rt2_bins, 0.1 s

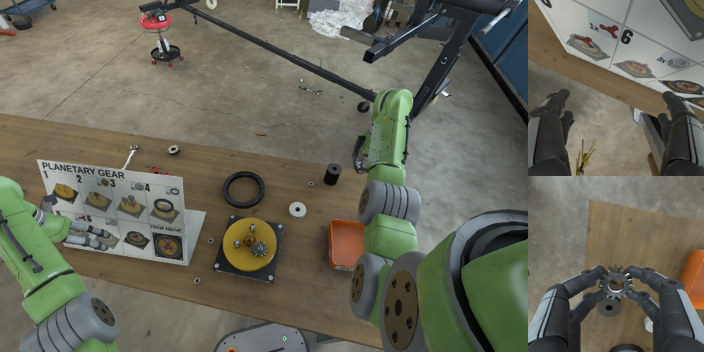R 546 -475 119, 0 0 -100, -97 24 0, 29, tips 20 -22 145, 18 23 146, -18 20 145, -18 -20 145. L 452 431 128, 0 0 -100, 0 -100 0, 126, tips 18 74 147, 18 -74 147, -18 -74 147, -18 74 147. Base. Head -13 53. Camera 107 -17 757, 59 -14 -80, -23 -97 0

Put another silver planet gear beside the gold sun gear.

0 128 128 128 128 128 128 225 128 128 128 128 128 128 128 128 128 128 128 128 128 128 128 128 128 128 0 128 128 128 128 128 128 128 128 128 128 128 128 128 128 128 128 128
